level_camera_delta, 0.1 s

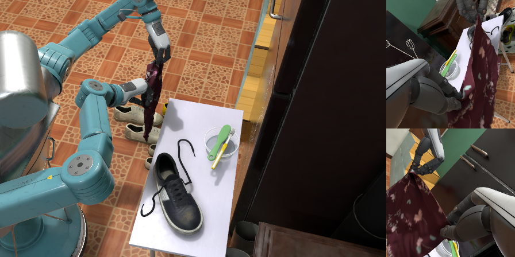R -89 963 843, 30 93 22, 75 -37 54, 0, tips 14 40 125, 22 48 125, 6 49 126. L -54 975 1044, 0 100 0, -65 0 76, 0, tips 13 -38 125, 22 -48 125, 4 -48 126. Camera 1807, 5 79 61, 100 -6 0

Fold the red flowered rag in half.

R500500499t503526489i497483492m499490495 L500500500500500500501t504472488i497517492m501509495
